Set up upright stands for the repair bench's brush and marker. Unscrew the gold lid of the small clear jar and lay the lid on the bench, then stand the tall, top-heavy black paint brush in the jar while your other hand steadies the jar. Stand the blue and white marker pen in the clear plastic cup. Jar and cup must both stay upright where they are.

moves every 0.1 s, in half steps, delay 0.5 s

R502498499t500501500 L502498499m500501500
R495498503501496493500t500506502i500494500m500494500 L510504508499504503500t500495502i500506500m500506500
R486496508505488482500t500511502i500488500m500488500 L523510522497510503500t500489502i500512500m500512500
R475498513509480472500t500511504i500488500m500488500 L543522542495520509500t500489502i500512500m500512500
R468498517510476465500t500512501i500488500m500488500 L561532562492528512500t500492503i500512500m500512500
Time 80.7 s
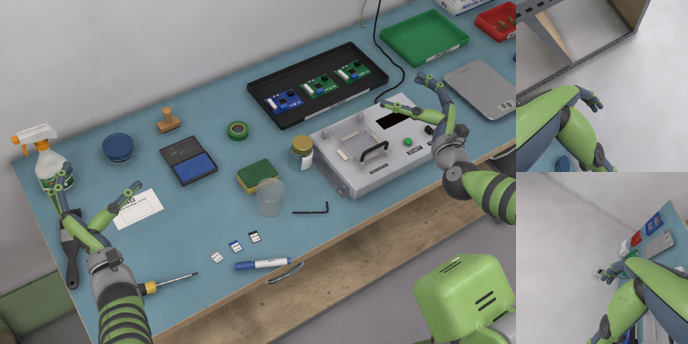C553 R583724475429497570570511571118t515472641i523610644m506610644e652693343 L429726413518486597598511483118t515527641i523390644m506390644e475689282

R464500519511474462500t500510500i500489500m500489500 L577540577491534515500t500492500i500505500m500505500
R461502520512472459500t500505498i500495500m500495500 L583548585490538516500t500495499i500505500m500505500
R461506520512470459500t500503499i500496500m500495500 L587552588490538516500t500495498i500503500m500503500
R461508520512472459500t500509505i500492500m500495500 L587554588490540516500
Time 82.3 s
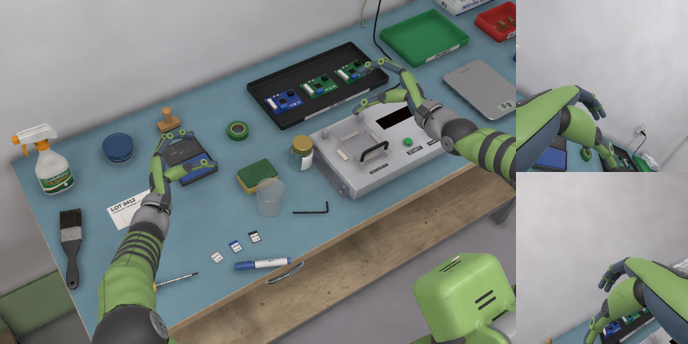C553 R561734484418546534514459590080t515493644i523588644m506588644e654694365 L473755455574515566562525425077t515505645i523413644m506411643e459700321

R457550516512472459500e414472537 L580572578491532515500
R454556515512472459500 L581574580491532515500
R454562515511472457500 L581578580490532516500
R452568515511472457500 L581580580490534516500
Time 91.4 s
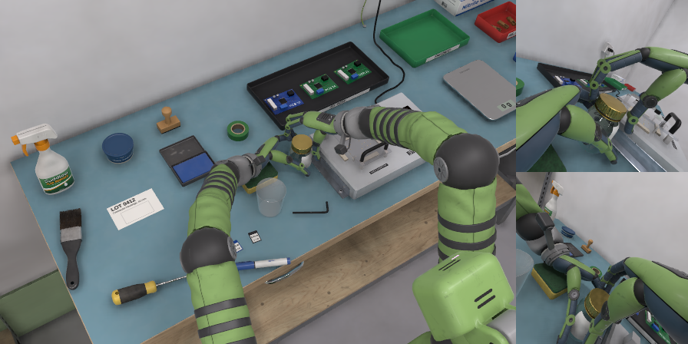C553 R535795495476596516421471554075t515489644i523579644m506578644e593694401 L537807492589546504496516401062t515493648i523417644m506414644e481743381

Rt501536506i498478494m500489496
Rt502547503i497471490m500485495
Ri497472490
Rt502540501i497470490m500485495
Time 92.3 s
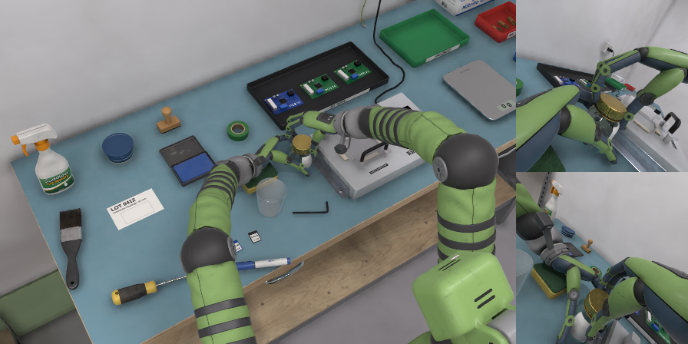C553 R535795495476596516421471555055t514502647i524573643m506572643e592694401 L537807492589546504496516401062t515493648i524417644m506414644e481743381

R499498498501488502500
R499498498501482502500
R499498498501478502500t504538501
R500498500503476501500
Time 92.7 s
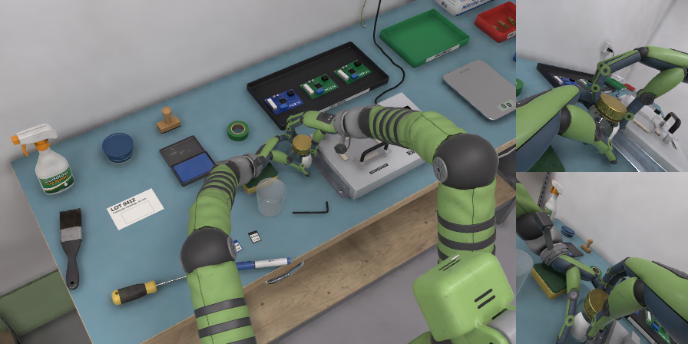C553 R535795495476596516421471555054t513503648i523572644m506571643e592694400 L537807492589546504496516401062t515493648i524417644m506414644e481743381

R500498500501476502500
R499498498501480502500
Rt498539500
Lm500520497
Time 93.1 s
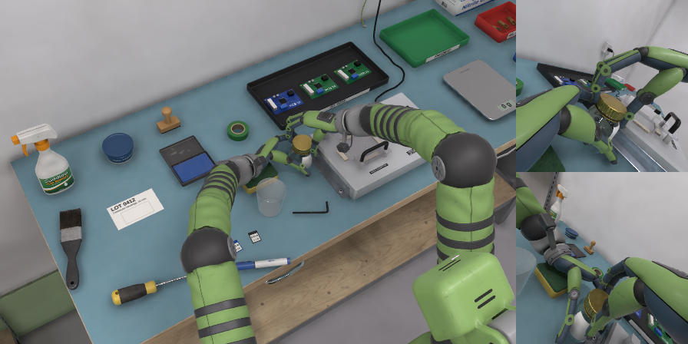C553 R535795495475596514418471550054t515503648i523572643m506571643e592695402 L537807492589546504496516401062t515493648i524418644m506414644e481743381

Rt496538500m500488496
hold
Rt495538500
R500498496502494499500
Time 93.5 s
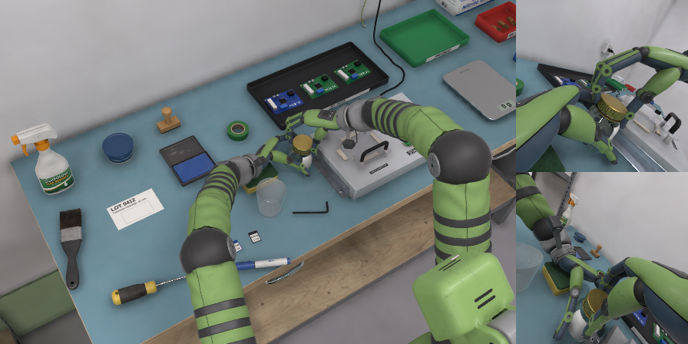C553 R535794496474596512413471540053t519503648i522572643m506569643e591696404 L537807492589546505497516401062t516493648i524418644m506415644e481743381

R500498496502486499500t495537501
R500498496500480500500
R499498498500476500500
R499498498500474500500t494536501m501486495
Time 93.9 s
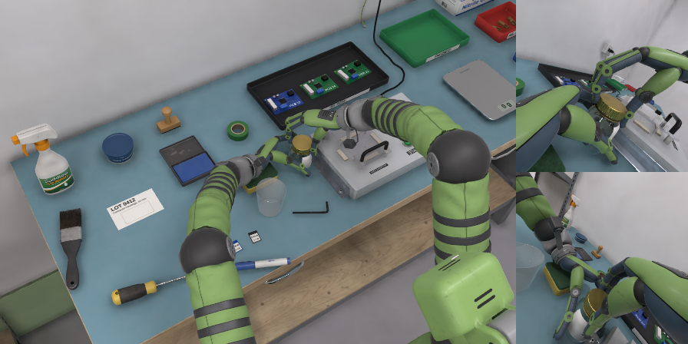C553 R535794496473596511413471540054t518503647i522573644m505570643e591697405 L537807492589546505497516401062t516493648i523418644m506415644e481743381

R501498497500474500500 Lt499460498i497530493
R503498497500478500500
R500500496500484500500
R500500496
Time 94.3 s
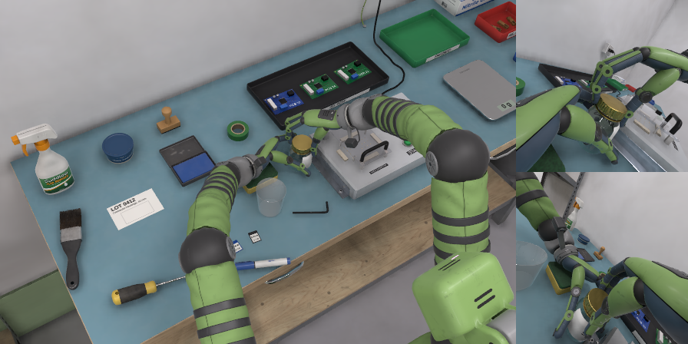C553 R535794496473596510411471535053t517504648i522573644m505571644e591697406 L537807492589546506498516401061t517493648i523419644m506415644e481743381

hold
hold
hold
R499502494500488500500
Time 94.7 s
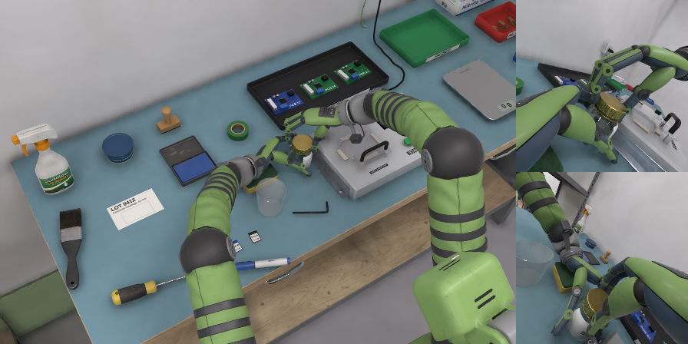C553 R535794496472596507408471525051t515505648i522573644m505569643e590699409 L537807491589546506498516401059t516493648i522419644m506417645e481743381

R499502494500480500500
R499502494501474502500t496534500m501488496
R499500494501472502500
R500502496500472500500 Lt499460499m500516497
R499502494500472500500
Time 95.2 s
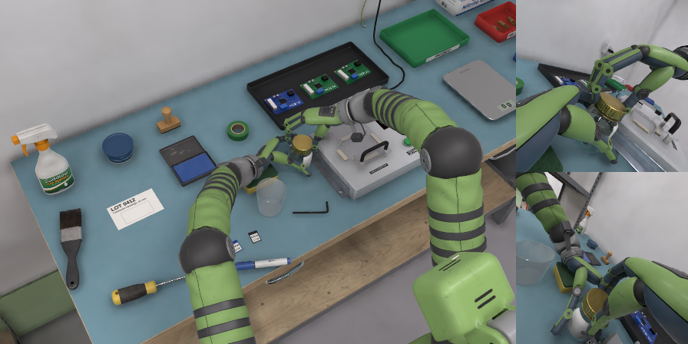C553 R535794496472596507407471523050t514506649i522573644m505569643e590700410 L537807491589546506498517401059t516492647i522419644m506417645e481743381

hold
Rt494534499i499469489m501491497
R498506492500490500500t500531499 Lt501460498m500517496
hold
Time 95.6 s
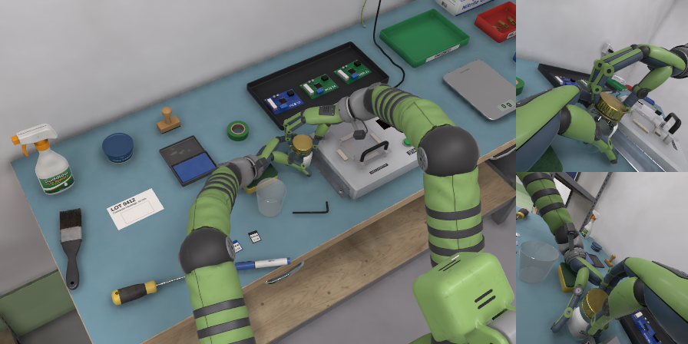C553 R535794496471596504406471515050t515506649i521573644m505569643e589702412 L537807491589546506498517401059t516492647i522419644m506417645e480742381

Rt506529500
R499504489 Lt504454497i497530491m499517494
Rt504514501i499484495m500497499
Rt499500500i499500500m499500500
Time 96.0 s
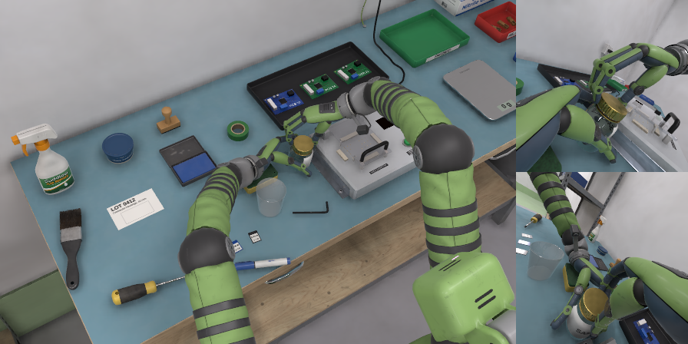C553 R535794496471596502405471506043t507510649i521572643m506565642e588704415 L538807491589546506498517402058t514491648i523420644m506417645e480742381

Rt499500501i500501500m500501500
Rt500499498i501501500m500501500
Rt502499499i501500500m501501500
R498502492500498500500t502499499i500500499
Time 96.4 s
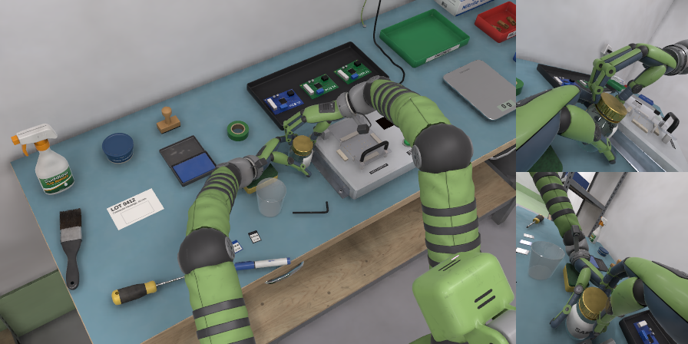C553 R535794497471596501405470504042t505512648i522572644m506566642e588705416 L538807491589545506497518402058t513491648i523420644m507417645e480743381

Rt503500498
Rt503497497m501499499
Rt503495497i500498500
Rt504500498m501498499
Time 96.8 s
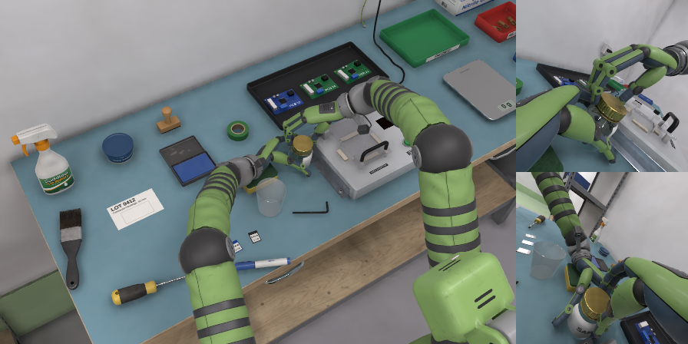C553 R535794496471596501404471504050t502508646i522576644m505569643e588705416 L537807491589545505497517402058t513491648i523419644m507416645e480743381

Rt504500498i500497500m501497499
Rt504500498i500496500
Rt504496498m500495499
Rt504500498i500494500
Rt504496497i500494499m500494498
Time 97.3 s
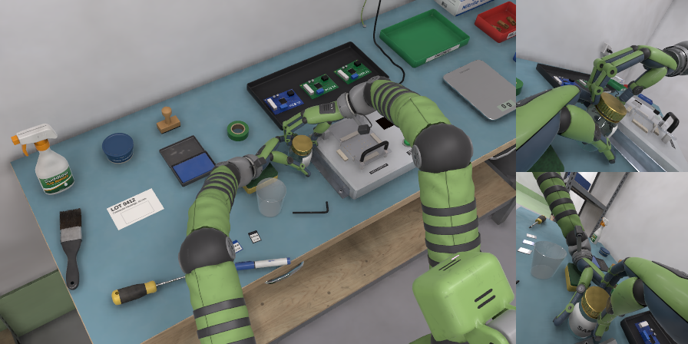C553 R535794496471596501404471503054t503506644i522578644m506571643e588705416 L537807491589545505496517402058t513491648i523419644m507416645e480743381

Rt505500498i500493499
Rt504495497m501493498
Rt505500498i500492498
Rt504495497m500492498
Rt504500498i500491498m500492498
Rt503496498
Rt504500498m500492498
Rt504496497i499491498
Rt504500498i499491499
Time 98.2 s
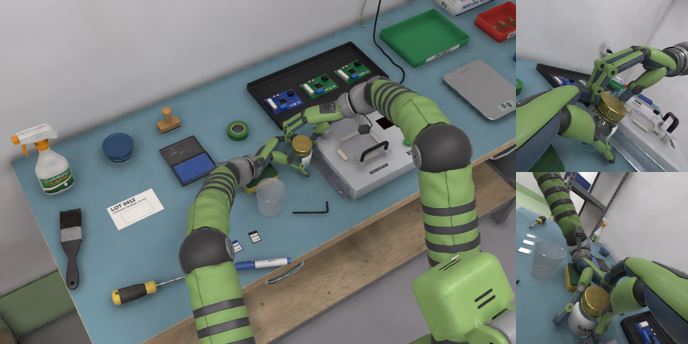C553 R535794496471596501404471503051t505508645i522578644m506571643e588705416 L537807491589545505496517402058t512491648i523420644m507416645e480743381

Rm500492497
Ri499490499
Ri499490498 Lt506455498i497530492
Rm500492497
hold
Ri500490498m501491497
Lt506459496i496531491m498519494
Ri500489498
Rm500491497
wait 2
Ri499489497
Rt503500498
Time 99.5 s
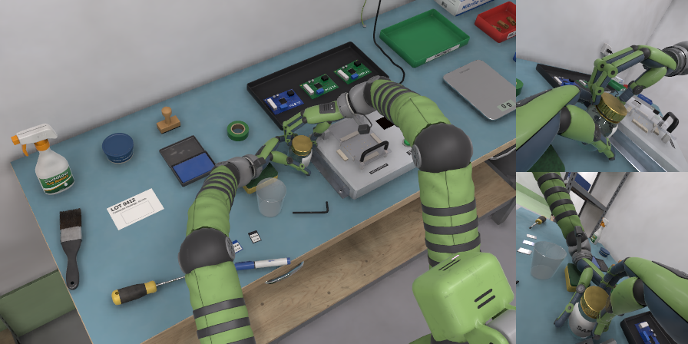C553 R535794496470596501405470503051t505507645i522577644m506570642e588705416 L537807491589545505496518402055t513488649i524420644m507416645e480743381

hold
hold
Ri499489498
Rm500491497
hold
Ri499488498
Rm500490497
hold
hold
Rt503500498
hold
hold
hold
hold
Lt507456497i497530492m499518495
hold
hold
hold
hold
Rm500491496
hold
hold
hold
Rm500492497
Ri500489497
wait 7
Ri499489498
hold
Rm500492498
hold
hold
hold
Ri499488498
hold
Rm501492497
Ri500488498
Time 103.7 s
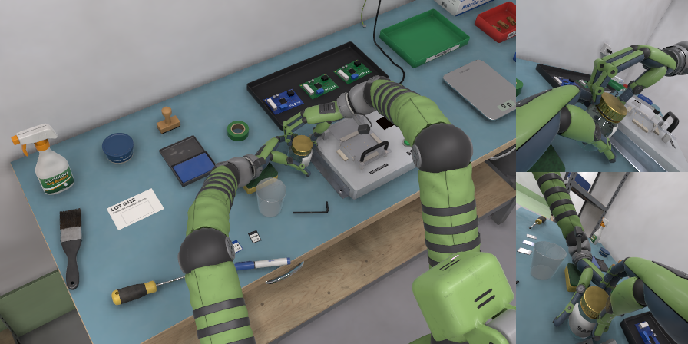C553 R535794496470595501405470503051t504506645i522576644m506569642e588705416 L537807491589545505496518402057t514490648i524420644m508416645e480743381

R498500492t503503502i500478497m500482496
R498488492t503504505i500482498m500487497
R500474491t503506505i499477496m500482496
R503464492499504498500i499487496m500491496
R503456492499510498500t502501498i499497497m500500497
R502456490502524499500t507487493i499508498m500509499
R500460491502536499500t511482493i500517500m501521501 Lt504466499i496525494m499514497
R500470491502546499500t511483495i501520501m501521502 L497498497t501488501i499510499m500506499
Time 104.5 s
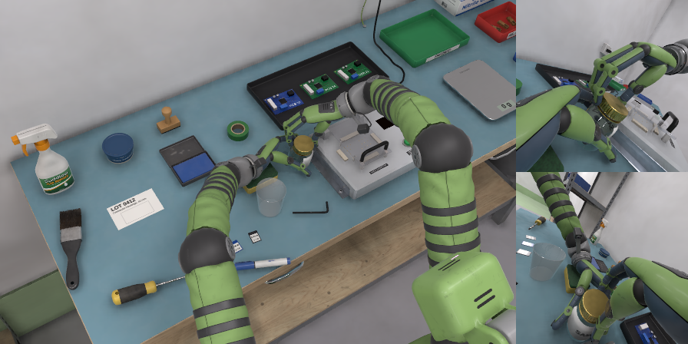C553 R534793496470595501405470503046t504504648i522568644m506562642e588705416 L538807491589546504496518402057t514490648i524419644m507416645e480743381

R498476492500550500500t504489500i501515501m500520502e515462441 Lt499502500i501501500m501500500
R498476492500552500500t500495501i501508501m499511502 L501496497i502501500m500499499
R500476491500552500500t498501501 L501496497t499502500i501500500
R500478491500552500500t499502502 Lt500501500i500499500m500498500
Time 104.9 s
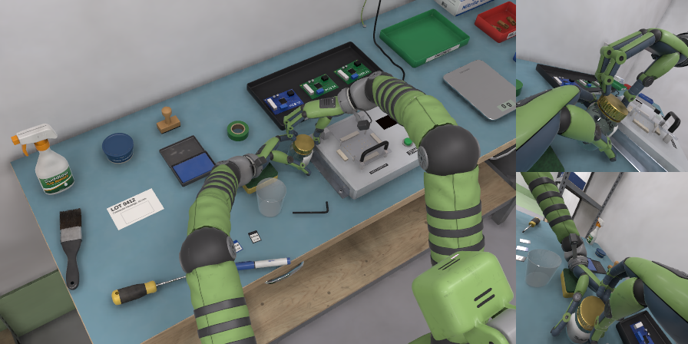C553 R535788495471596503405471510056t509496644i521569642m506565640e590702412 L537807492589546505496517402057t515489648i523418644m507416645e481743381

R498478492502552499500t500504500 Lt500506499i500496500m500496500
R498480492502550499500t500505499 Lt500515496i499491500m500491500
R496482491502544499500t500505499 Lt500515496i499493500m499494499
R499486494500530500500t500505500 Lt500509496i499497499m499499499
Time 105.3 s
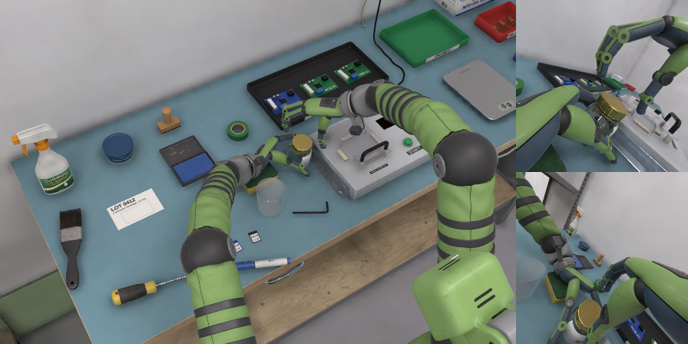C553 R535784495473596510411471536090t515483643i523588644m506588644e593695403 L537807492589546504496516401062t515492648i524416644m507414645e481743381

Rt500504501 Lm499503499
Li500501500
hold
Lt500501500
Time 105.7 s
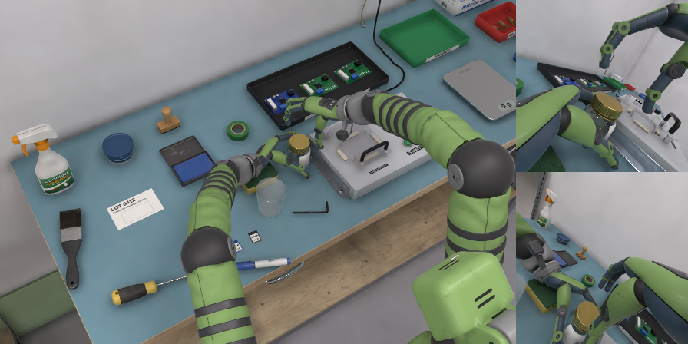C553 R535781495477596518425471559086t515488643i523589644m506589644e596691394 L537807492589546504496516401079t515503646i524410644m507407645e481743381

hold
R497500497 L496496500
R490504498 L486496504
R487506500 L481496507t500496501i500505500m500505500
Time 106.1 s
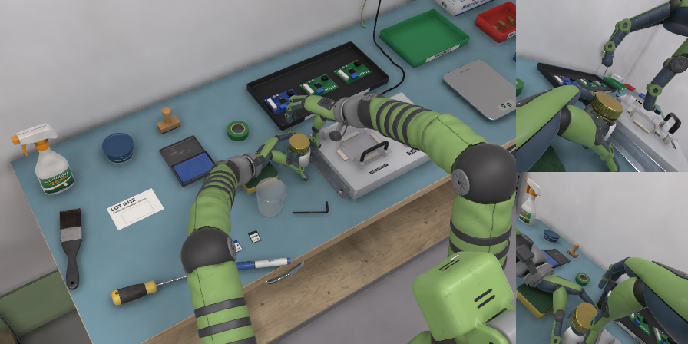C553 R535780494479596520431471566081t515493644i523589644m506589644e597689391 L537807492589546504496516401083t515507643i523409644m506409643e481743381

R488506499 L484498503
Li500505500m500505500
Lt500496501i500505500m500505500
Lt500496500i500505500m500505500
L499498498t501500500i500505500m500500501
Lt500494502m500502500
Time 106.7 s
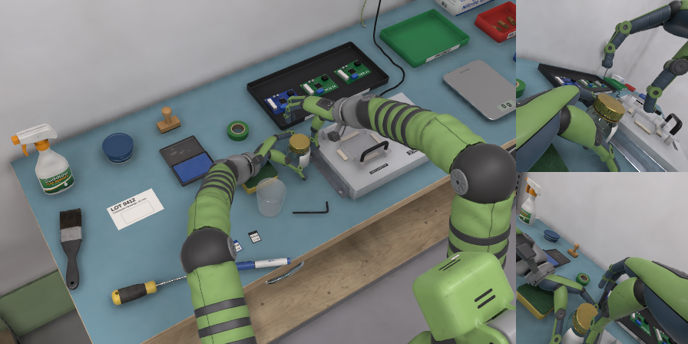C553 R534780495478596520431471566081t515493644i523589644m506589644e596689391 L535807492589546504496516401083t515508643i523411644m506410643e481744381

Lt501476504i498515497m500509498
Lt501456503i497526494m500515496
Lt502452501i497531492m500517496
hold
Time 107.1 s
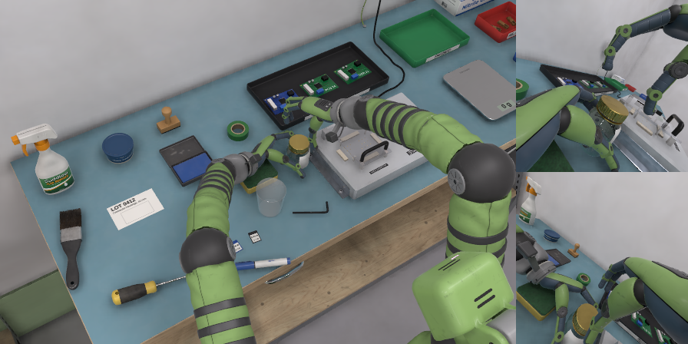C553 R533781495479596520431471566081t515493644i523589644m506589644e596690391 L534807493589546504496516401072t515504644i523417644m506416644e481744381

L499500498i498532492m500519495
L499502498
hold
hold
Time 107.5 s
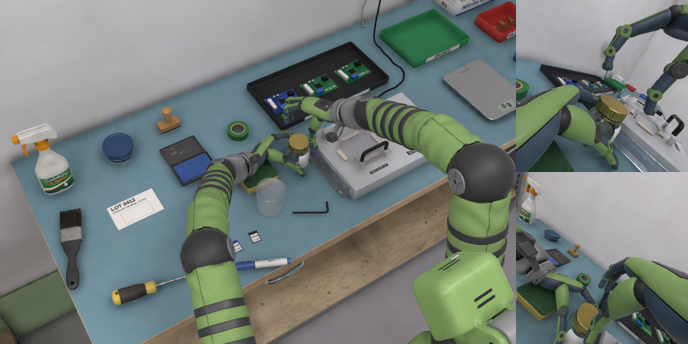C553 R533781495479596520431471566081t515493644i523589644m506589644e596690391 L534807493589546504496516401066t515498646i523418644m506416644e481744382

R497518499
R496538500
R496554500
R498558501
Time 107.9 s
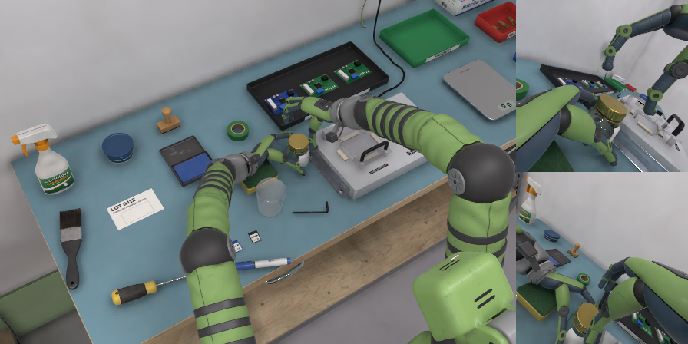C553 R533781495479596520431471566081t515493644i523589644m506589644e596690391 L534807493589546504496516401062t514494647i524418644m506416644e481744382

R500552500
R499546498 Lt503459500
hold
R499514498
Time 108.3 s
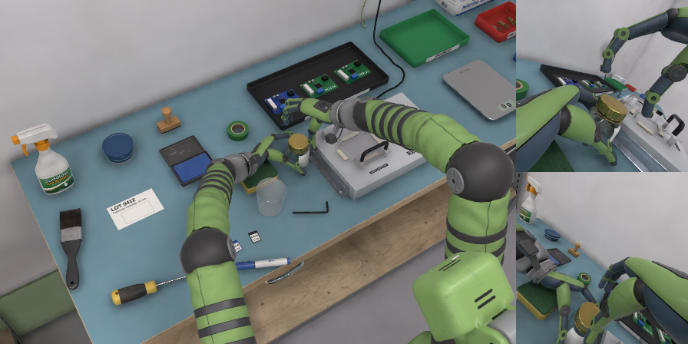C553 R533783495479596520431471566081t515493644i523589644m506589644e595690393 L534807493589546504496516401062t514494647i524418644m506415644e481745382

hold
Ri500498500m500497500
Rt500502500i500495500m500495500
Rm500495500
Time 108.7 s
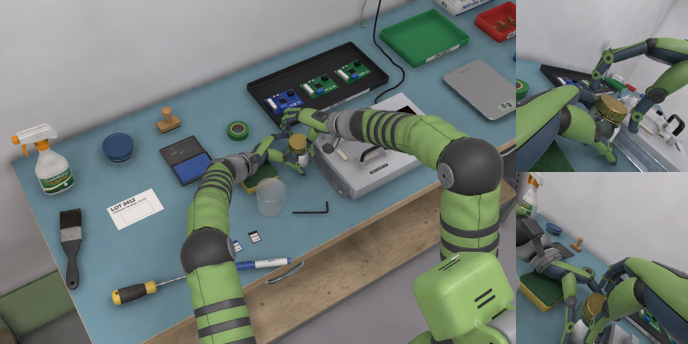C553 R532792495479596520431471566081t515493644i523589644m506589644e592692397 L534807493589546504496516401062t515494648i524418644m506416644e481744382

Rt500502500i500495500m500495500
Rt500504501i500495500m500495500
Rt500505501i500495500m500495500
Rt500505501i500495500m500495500
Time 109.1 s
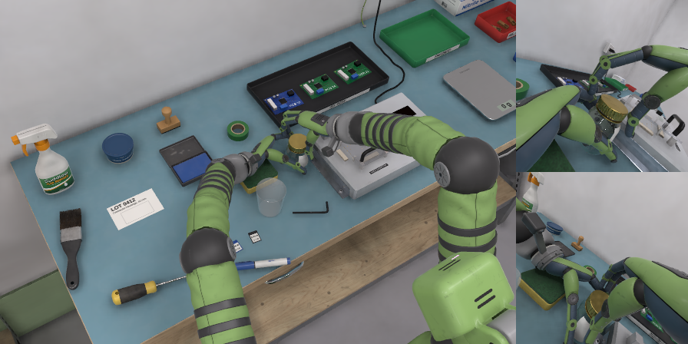C553 R532794495478596520431470566081t515493644i523588644m506588644e592693397 L534807493589546504496516401059t515491649i524418644m506416644e481745382

Rt500499500i500495500m500495500
Ri500495500m500495500
Ri500500499m500495500 Lt501464498i496532492m499519496
Ri500499500m501500500
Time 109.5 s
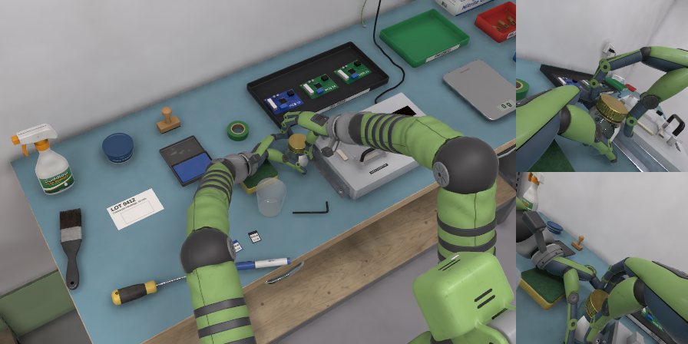C553 R532794495479596520431471566071t515495644i523582644m506582644e591693398 L534807493589546504496516401059t515491649i524418644m506416644e481745382

Rt500517504i499489498m500495498
Rt501536504i498477494m500489496
Rt502550501i497470489m500483494
Ri497469489m500483494 Lt502462500m500518496
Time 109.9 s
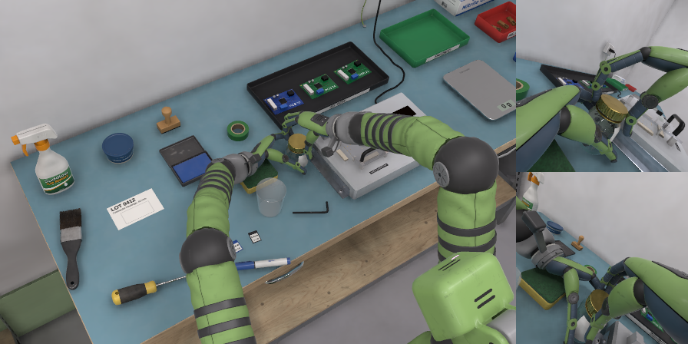C553 R532794495479596520431471566064t515496644i523576644m506576644e591693398 L534807493589546504496516401059t515491649i524418644m506416644e481745382

Rt502545499i497467488m500480493
hold
hold
R499496498502494499500
R499496498500488500500
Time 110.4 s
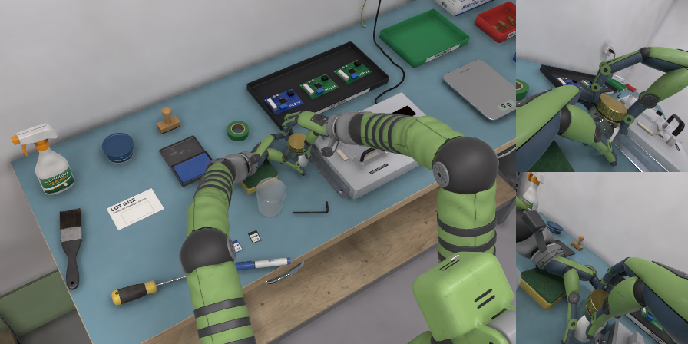C553 R532794495478596520431471566055t515504647i523574644m506575644e591693398 L534807493589546504496516401063t514494647i523418644m505416644e481745382

R499496498500482500500
R502496499500478500500
R499496498500474500500
R501498497500474500500
R501498497500480500500
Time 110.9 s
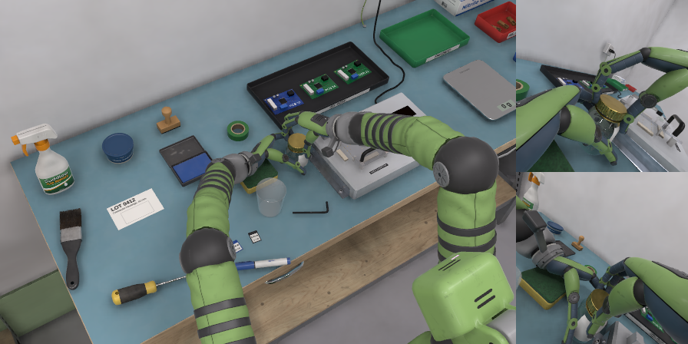C553 R532794495478596520430471565054t514505647i525574644m505575644e591693398 L534807493589546504497516401062t515494648i523418644m506415644e481744382

hold
Lt500464499m500518497
Rt497543499m502480494
R498496496
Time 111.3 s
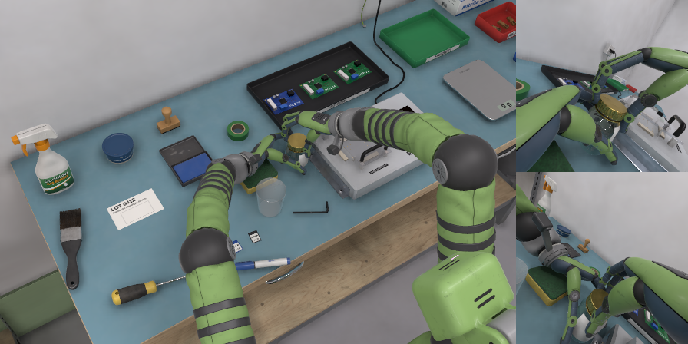C553 R532794495477596517423471557054t517505647i525574644m505575644e592694400 L534807493589546505497516401062t515494648i523418644m505416644e481744381

Lt499463500i498531492
Rt495542499
R498498496500492500500
R499498498500486500500
R499498498500478500500
R500496500500474500500
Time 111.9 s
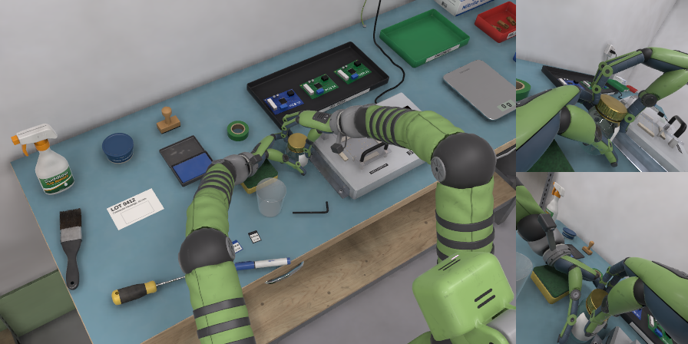C553 R532794495476596516421471553054t519506647i524574644m505575645e592695401 L534807493589546506498516401064t515496647i523418644m505416644e480744381

R502496499500472500500
R502498499500472500500t494542499i496468489
R501498497500476500500
hold
Rt491542499m501481493
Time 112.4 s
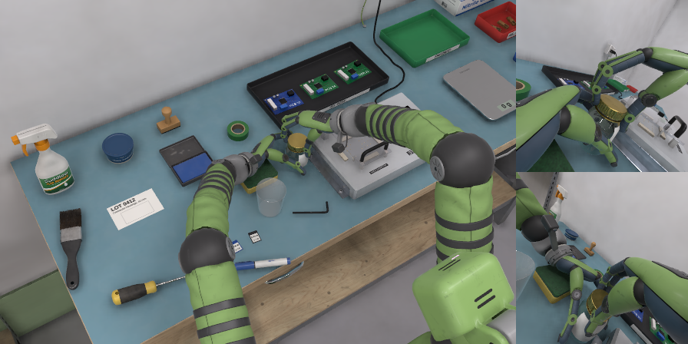C553 R532794495475596515418471550053t518506647i524574644m505575645e591695402 L534807493589546506498516401064t515496647i523418644m505415644e480744381

hold
hold
R500496500502486499500 Lt498463501i498531493
R500496500502478499500t490541498
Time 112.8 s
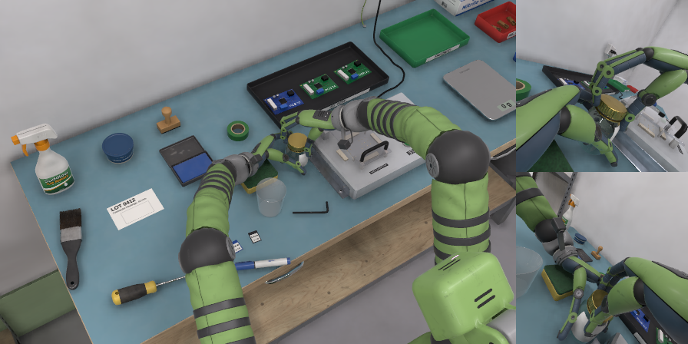C553 R532794495473596512413471540053t519506647i523574644m505574645e591697405 L534807493589546506499516401064t515495647i523418644m505415644e480744381

R500496500502474499500
R503498501500472500500t490541498 Lt497465499m501518497
R503496501500472500500
R502496499500472500500
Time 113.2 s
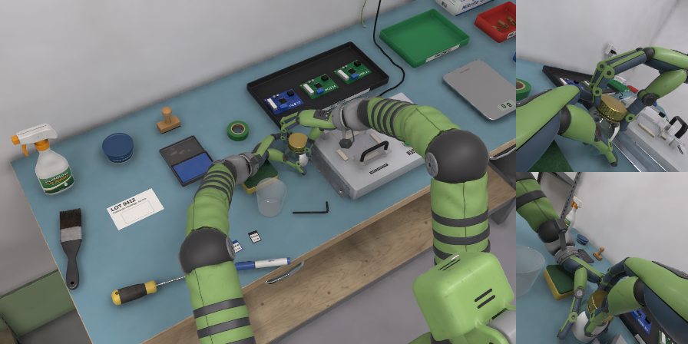C553 R532794495473596511412471538053t519506648i523574644m505574645e590697405 L534807493589546507499516401064t515495647i523418644m505415644e480744381

hold
R504498498502484499500
Rt490540499
hold
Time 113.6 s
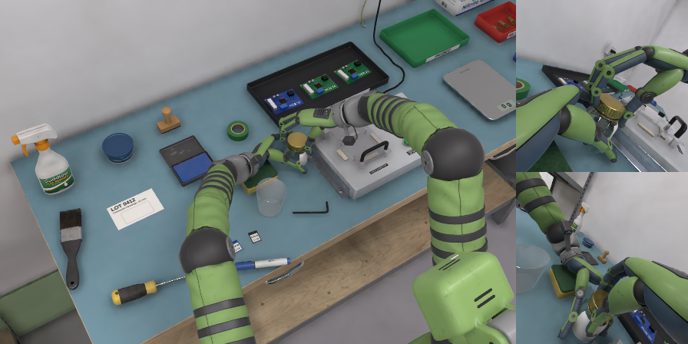C553 R532794495472596508409471528053t516506647i523574644m505575645e590699408 L534807493589546506499516401059t516491648i523418644m506416645e481744381

hold
R502496499500486500500
R502496499500480500500
R500496500502474499500
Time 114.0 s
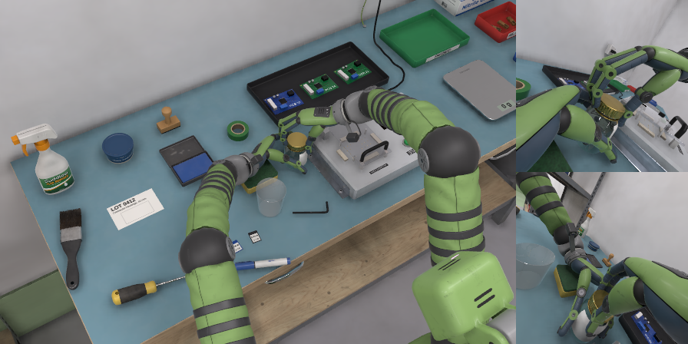C553 R532794495471596506407470521053t516506647i523574644m505575645e589700410 L534807493589546507499516401059t515491648i523418644m506416645e480743381

R502496499502472499500
R502496499502470499500
R502496499502472499500
R503496501502478499500
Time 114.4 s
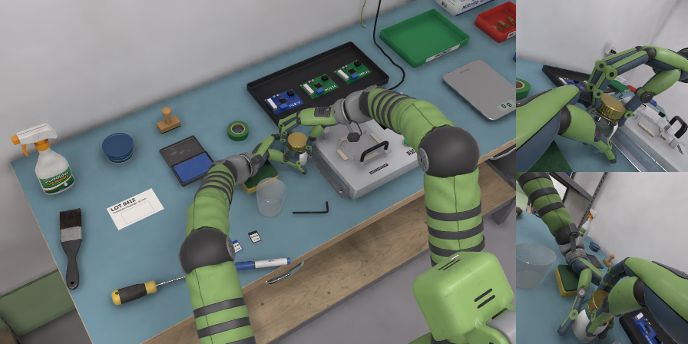C553 R532794495471595505406470519053t516507647i523574644m505575645e589701411 L534807493589546506499516401059t515491648i523418644m506416645e481744381

Rt503539500i496471490m500478493
Lt501466499m500518496
Rt506539500
hold
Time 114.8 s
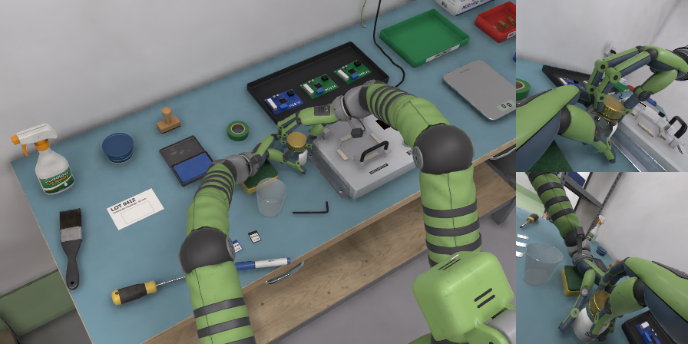C553 R532794495470595501405470507052t506507647i524572644m506576645e588703414 L534807493589546506498516401059t513490648i523418644m506415645e480744381

Rt507539500
R501498502t503520502i497485496m499489497
Rt499500500i500499500m500500501 Lt502466500
Rt498499500i500501500m500501500
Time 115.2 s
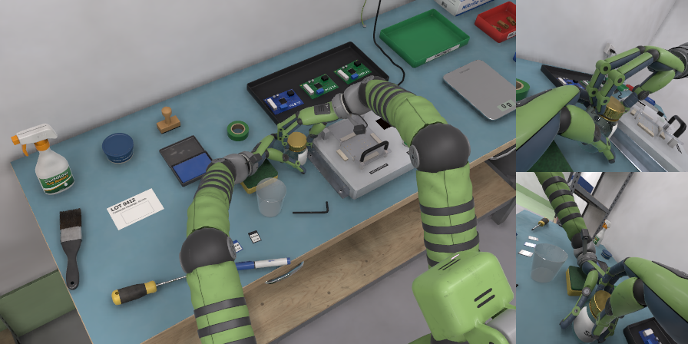C553 R532794495470595499405470500052t506507647i524572644m508577645e587705416 L534807493589546505497516401059t512490648i524418644m507415645e481744382

Rt498499500i500501500m500502500 Lt503466499
Rt499499500i500501500m500502499
Rt499499499i499502499m500502499 Lt503467498
Rt503490498i499512499m500509499
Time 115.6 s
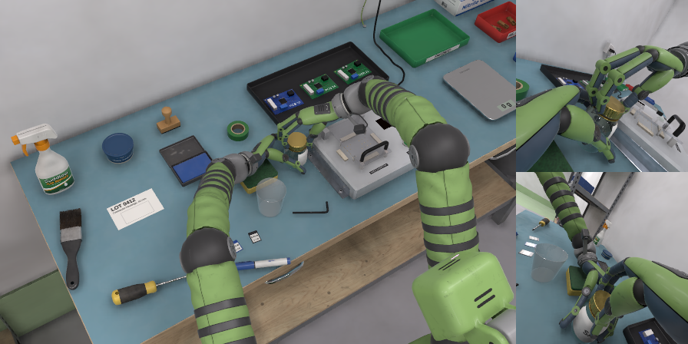C553 R532794495470595499405470499053t508506647i524572644m507577646e587705416 L534807493589546504497515401058t512490648i524418644m507415646e481744382

Rt507487496i498515499m499508499
R499494498500506500500t508490497i499511500
R499492498500514500500t505497499i499502500m499501499
R499490498500526500500t502503500i500498500 Lt504466499m499518496
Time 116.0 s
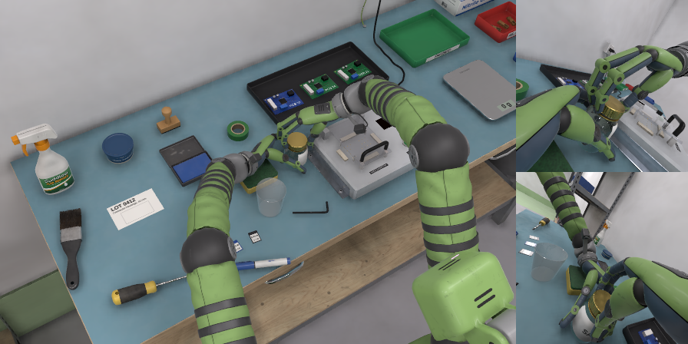C553 R532794496470596500404470499059t506503647i525575645m507580646e587706417 L534807493589546504496515401057t513489648i524418644m507415646e481745382

R501490497500536500500t501504501e503472463
R500490496500544500500
R499492494500546500500
R499494494499548498500
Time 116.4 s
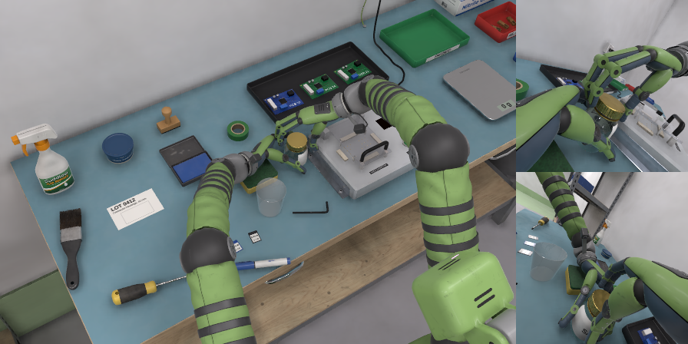C553 R532794496471596500404471501082t513491643i523590644m507588644e587706417 L534807493589546504496516401057t513489648i524418644m507415646e481745382

R499496494499548494500 Lt504466498
R498496492498550490500
R497494493496550491500
R497494493496550491500
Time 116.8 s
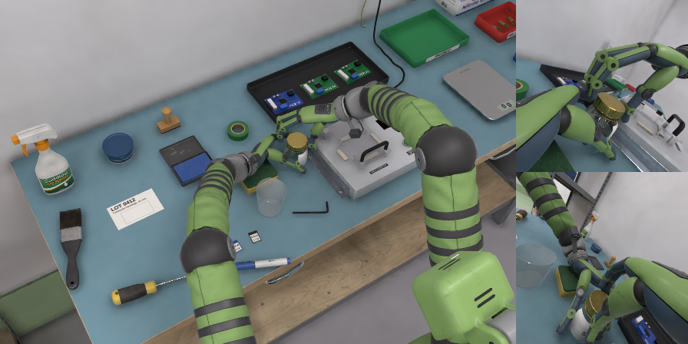C553 R532793496471596506406470519077t515495644i523587644m506587644e588701411 L534807493589546504496516401056t514488649i524418644m507415646e481745382

R497494495494548492500
R497494495493548490500
R496494495493548490500
R496494495494550492500
